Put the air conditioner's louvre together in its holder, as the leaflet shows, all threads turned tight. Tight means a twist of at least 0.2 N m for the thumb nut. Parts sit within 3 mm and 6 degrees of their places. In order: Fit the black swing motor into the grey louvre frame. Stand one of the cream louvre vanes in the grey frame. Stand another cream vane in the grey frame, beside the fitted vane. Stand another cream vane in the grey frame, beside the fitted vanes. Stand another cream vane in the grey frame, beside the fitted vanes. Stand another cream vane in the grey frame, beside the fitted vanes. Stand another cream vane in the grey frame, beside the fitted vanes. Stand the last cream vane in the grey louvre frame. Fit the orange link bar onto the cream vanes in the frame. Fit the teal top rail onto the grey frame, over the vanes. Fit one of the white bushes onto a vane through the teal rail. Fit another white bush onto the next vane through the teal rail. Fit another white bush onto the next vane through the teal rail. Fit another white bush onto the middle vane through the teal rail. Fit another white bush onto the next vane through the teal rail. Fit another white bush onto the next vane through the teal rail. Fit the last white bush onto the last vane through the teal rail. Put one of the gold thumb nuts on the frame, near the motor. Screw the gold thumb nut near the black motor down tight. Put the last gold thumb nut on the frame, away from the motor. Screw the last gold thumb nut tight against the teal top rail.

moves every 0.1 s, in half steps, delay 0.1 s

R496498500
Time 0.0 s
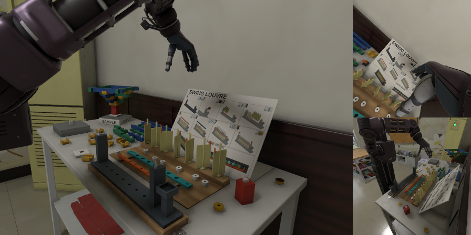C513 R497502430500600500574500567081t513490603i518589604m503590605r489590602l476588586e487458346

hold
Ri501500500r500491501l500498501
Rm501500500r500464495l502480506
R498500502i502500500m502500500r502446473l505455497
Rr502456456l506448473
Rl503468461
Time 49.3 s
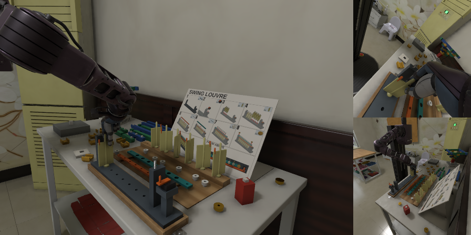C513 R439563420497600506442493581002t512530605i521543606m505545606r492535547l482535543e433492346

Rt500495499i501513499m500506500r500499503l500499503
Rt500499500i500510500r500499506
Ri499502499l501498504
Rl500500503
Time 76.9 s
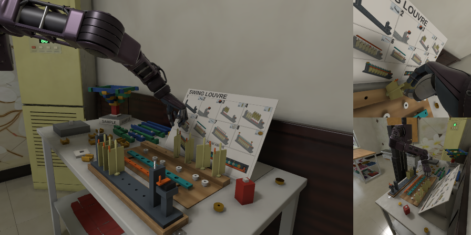C513 R496552441500600500600500500013t513526605i520552605m505552605r492533555l482533550e450484380

R498500500500500498500
hold
hold
hold
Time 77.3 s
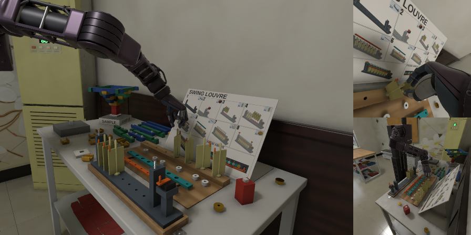C513 R496553441500600500600500500013t513526605i520552605m505552605r492533555l482533550e451484381

hold
R498500500
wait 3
R498520500t500497500i500504501m501504500
R498544498
R498558498500500502500i500503500
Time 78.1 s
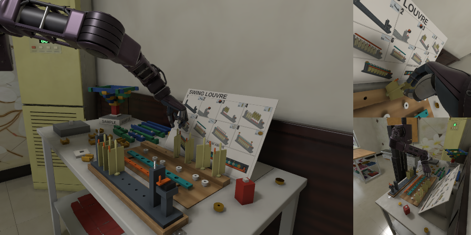C513 R496554441501600500600499500014t513526605i520552605m505553605r492533555l482533550e450485381

R498554498m500501500
R496534500
hold
hold
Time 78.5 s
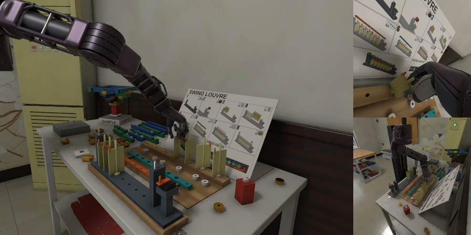C513 R496564441499600500600501500019t513524605i520555605m506556605r492533555l482533550e450490383

R498498500
hold
Rt500506500i500496500m500495500
R500498500
Rt500506500i500496500m500495500
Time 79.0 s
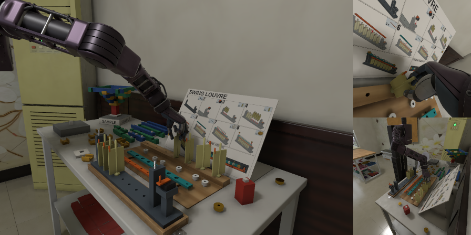C513 R496564440499600500600501500015t513526605i520554605m505553605r492533555l482533550e450490383

R502498500t500506500i500496500m500495500
Rt500506500i500496500m500495500
R502498500t500506500i500495500m500495500
Rt500505499i500495500m500494500
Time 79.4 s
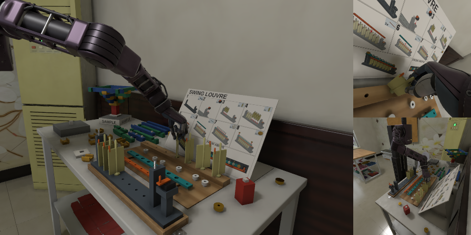C513 R496564440499600500600501500003t513533605i520549605m505547606r492533555l482533550e450490384

Rt500503499i500498500m500499499
Rt500509497i499498499m499497498l500500499
Rt501515495i499496498m499495497r500500498l500500498
R498496500t502518493i498494497m499492496
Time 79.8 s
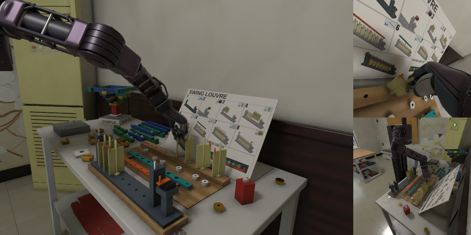C513 R497564440499600500600501500001t512534605i520547606m505547606r492533555l482533550e450490384

R498492500r500500497l500500498
R498484500i498492497l500500498
R498476500i499492497m500491496r500500498
R496470500r500500498l501500498
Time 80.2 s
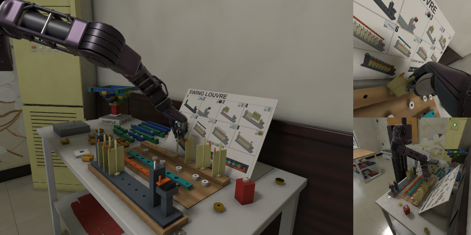C513 R497563440500600500600500500000t513535605i519548605m505547606r492533552l482533547e450489383

R496468500
R498456500r500500498l500500498
R498438500e505468486
R498414500r499500498l500500498e505456480
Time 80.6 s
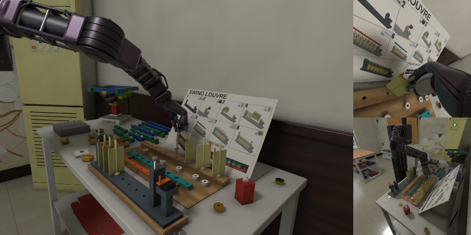C513 R497555440500600500600500500000t513535605i520548605m506546606r492533550l482533545e450486381

R498388500e505448478
R498386500
R496408500r500501499l500501499
R496442500
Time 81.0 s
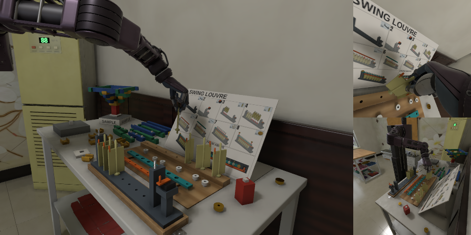C513 R497535440500600500600500500000t513535605i520548605m506546606r492533548l482533544e451477377

R498472502
hold
hold
Rr500501499l500501500
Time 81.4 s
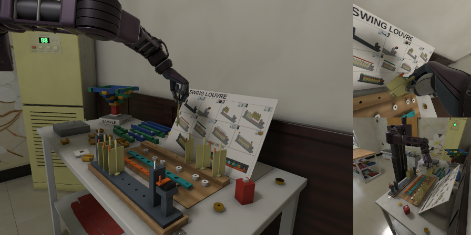C513 R497530440500600500600500500000t513535605i520548605m506546606r492534548l482534543e451475376

B500499500
B502493500
B505482500
Rt501515494m499491495r500501500 B509469500
B511459500
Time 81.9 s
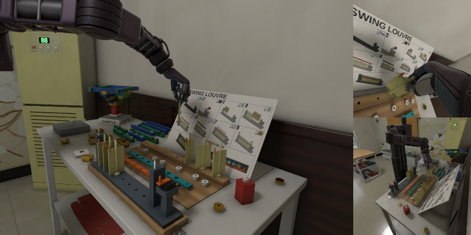C513 R499529439500600500600500500000t513535605i520548605m506546606r492535547l482535543e454475374

B513453500
B513451500
B512454500
B511460500
